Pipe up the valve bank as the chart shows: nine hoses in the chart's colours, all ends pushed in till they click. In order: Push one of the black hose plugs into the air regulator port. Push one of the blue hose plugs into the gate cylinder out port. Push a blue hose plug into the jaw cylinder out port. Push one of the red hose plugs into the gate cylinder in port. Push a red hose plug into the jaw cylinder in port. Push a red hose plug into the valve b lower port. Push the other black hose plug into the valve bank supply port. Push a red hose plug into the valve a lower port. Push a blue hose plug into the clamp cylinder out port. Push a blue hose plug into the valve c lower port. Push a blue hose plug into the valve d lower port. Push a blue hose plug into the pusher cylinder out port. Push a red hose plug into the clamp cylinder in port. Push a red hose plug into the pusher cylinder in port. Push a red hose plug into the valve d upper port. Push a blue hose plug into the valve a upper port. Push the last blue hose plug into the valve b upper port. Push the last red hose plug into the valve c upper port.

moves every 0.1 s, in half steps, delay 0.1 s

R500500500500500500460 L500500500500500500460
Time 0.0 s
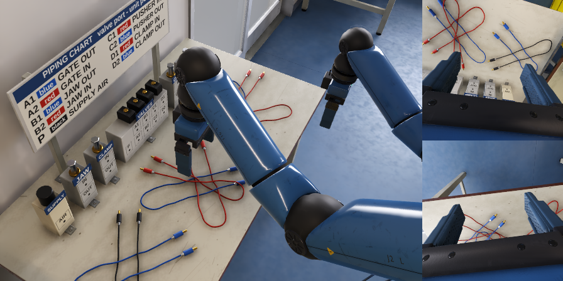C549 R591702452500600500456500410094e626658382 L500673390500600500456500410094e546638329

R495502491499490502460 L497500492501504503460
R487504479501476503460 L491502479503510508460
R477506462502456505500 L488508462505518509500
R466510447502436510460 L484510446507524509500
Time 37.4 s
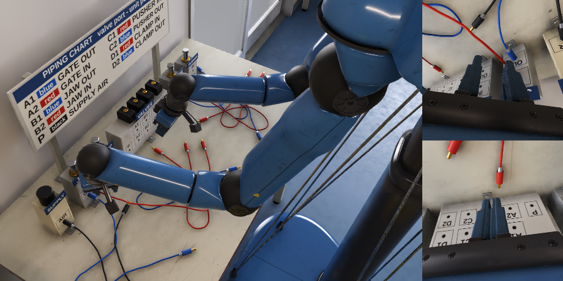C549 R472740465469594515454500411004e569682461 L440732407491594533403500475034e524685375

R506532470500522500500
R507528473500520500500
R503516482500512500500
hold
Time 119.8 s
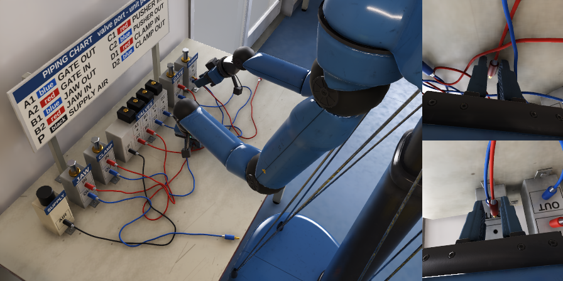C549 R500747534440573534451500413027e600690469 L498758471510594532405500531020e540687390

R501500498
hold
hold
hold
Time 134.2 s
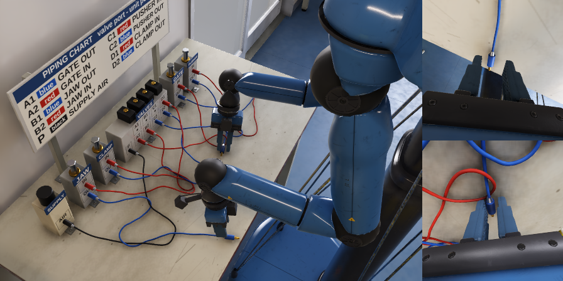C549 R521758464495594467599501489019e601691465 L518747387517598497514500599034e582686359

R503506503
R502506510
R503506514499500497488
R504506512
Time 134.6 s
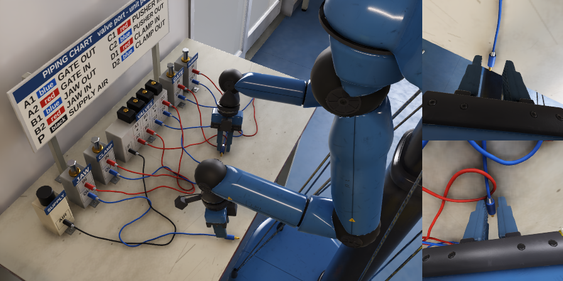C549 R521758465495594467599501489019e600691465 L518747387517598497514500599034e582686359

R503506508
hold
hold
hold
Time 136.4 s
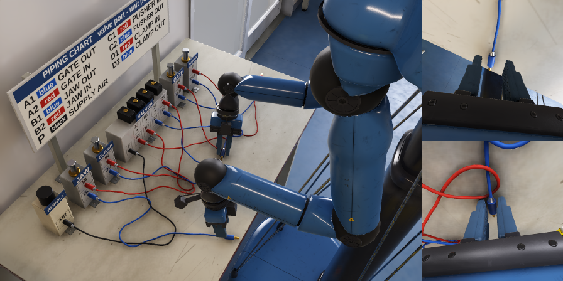C549 R521758461496594466599500489018e601691465 L518747387518598497514500599034e582686359

R501502503
R501504503
hold
R499502502
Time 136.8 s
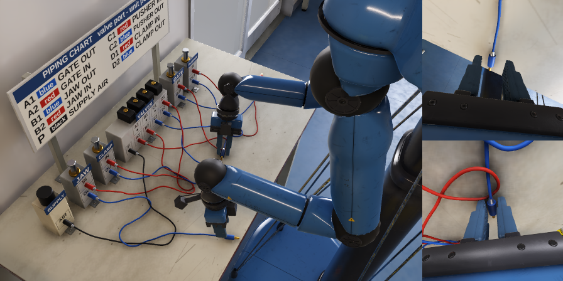C549 R521758461496594466599500489018e601691465 L518747387518598497514500599034e582686359

R499500502500500500489
hold
R500500500
hold
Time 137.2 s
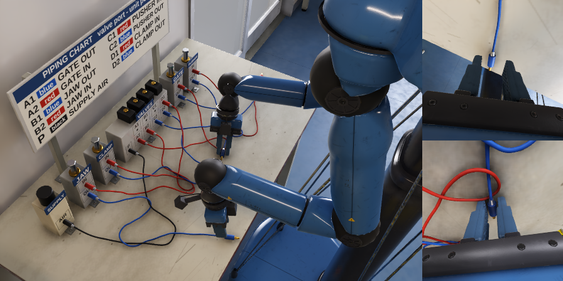C549 R521758461496594466599500489013e601691465 L518747387518598497514500599034e582686359

hold
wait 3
R500476500
R498448499501502498500
R484424498501516498500
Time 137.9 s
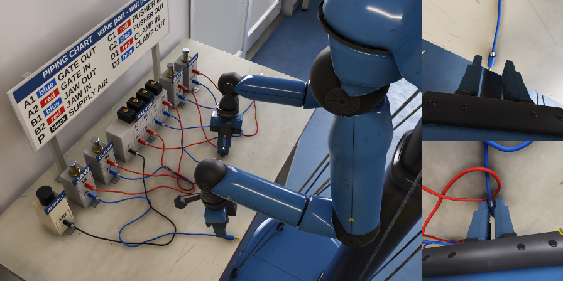C549 R521755461496594466599500488013e601691465 L518747387518598497514500599034e582686359

R465412496500534500500
R443432496500556500500
R424460495498574499500
R416474493498582499500
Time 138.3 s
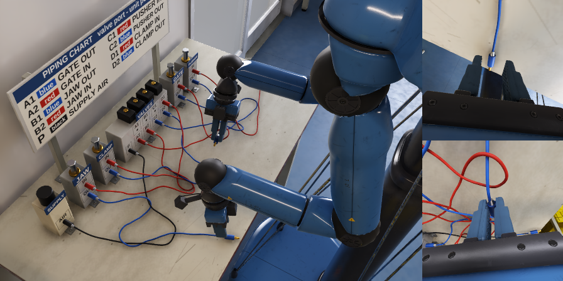C549 R511739460486594470590500456013e597690465 L518747387517598497514500599034e582686359

R415476495500584500500
R419476497501584503500
R421474497501584503500
R421474497500584500500
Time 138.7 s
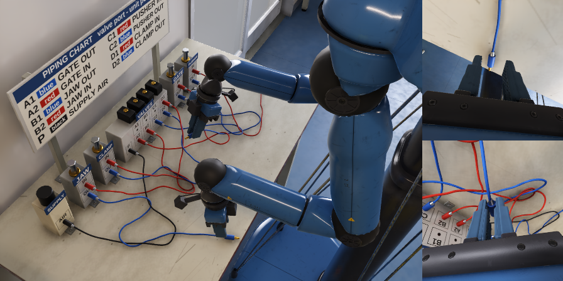C549 R495734459471594482553500415013e591689465 L518747387518598497514500599034e582686359

R421476497500584500500
R423476498500586500500
R425482499499584502500
R428508502499570502500
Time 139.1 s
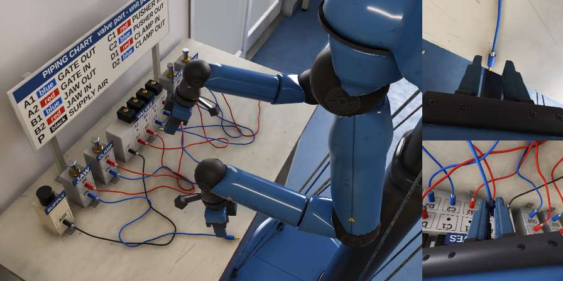C549 R477729459467594504490501400013e576685461 L518747387517598497514500599034e582686359

R433536509500552500500
R454546511500530500500
R476542510
R492526508
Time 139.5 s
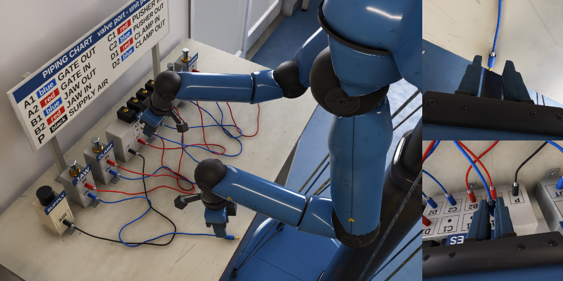C549 R462736460471594517451501413012e558676458 L518747387518598497514500599034e582686359

hold
hold
hold
R494500504 L503504499500500500496
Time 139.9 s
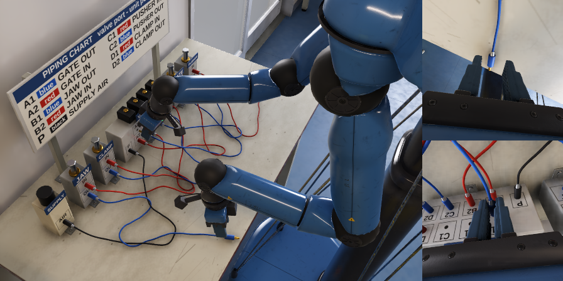C549 R462738461471594517451500413012e558676459 L518747387517598497514500599034e582686359

R488500508 L504510500
R484498508 L507512499501498498500
R483498510 L508512497
R480498511501500503500 L508514497499498497500
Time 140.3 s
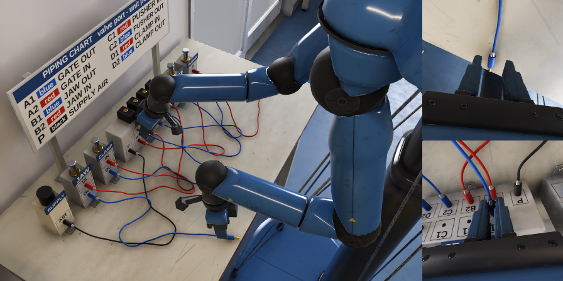C549 R460738462471594517451501413013e556674459 L519749387518598498514500599034e583686358

R478496512502500505500 L507514499
R478494512501500507500 L506514500
R475492513503500508500 L504514500499498497500
R472490514 L502514501
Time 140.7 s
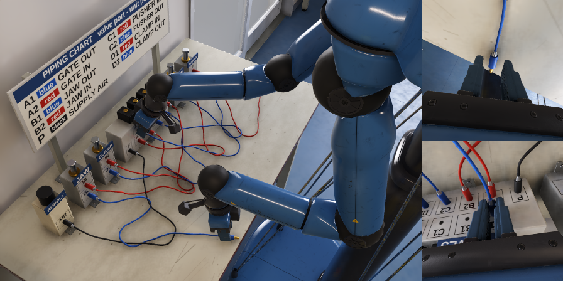C549 R458738463471594517451500413012e554672459 L521752386519598497513500599030e583686358

R478490512 L502516501
L504516502
R478490512 L504514502
R486494507501502507500 L502514501
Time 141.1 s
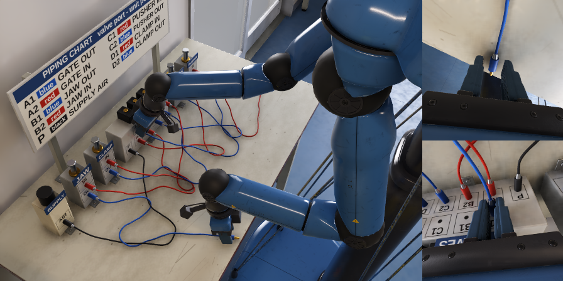C549 R457738463471594517451501413012e553672459 L523756386520598497512500599030e583686358

R497498501501502503500 L499514502
R497498501499500502500 L499510502
R497498501 L500506500
hold
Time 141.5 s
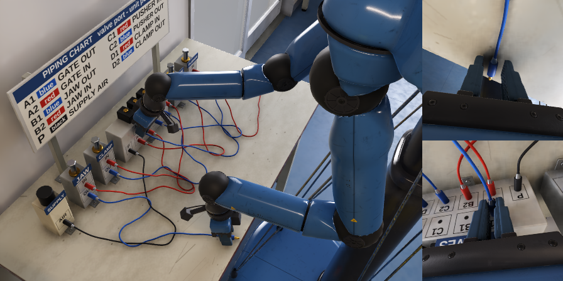C549 R457738463471594516451500413012e554672459 L523759387520598497512500599030e583686358

hold
R497498501502500501500
L500500500500500500477
hold
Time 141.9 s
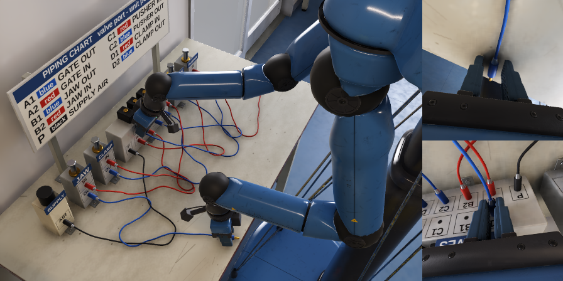C549 R457738463471594517451500413012e554672459 L523759386520598497512500599030e583686358

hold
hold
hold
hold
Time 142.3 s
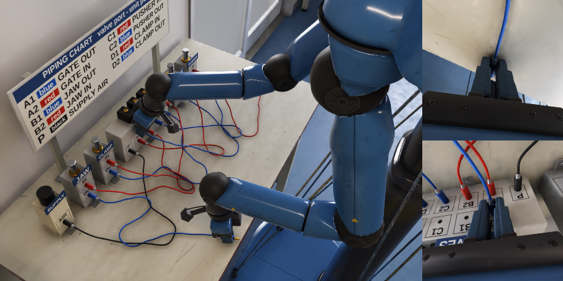C549 R457738463471594517451500413012e554672459 L523759386520598497512500599012e583686358

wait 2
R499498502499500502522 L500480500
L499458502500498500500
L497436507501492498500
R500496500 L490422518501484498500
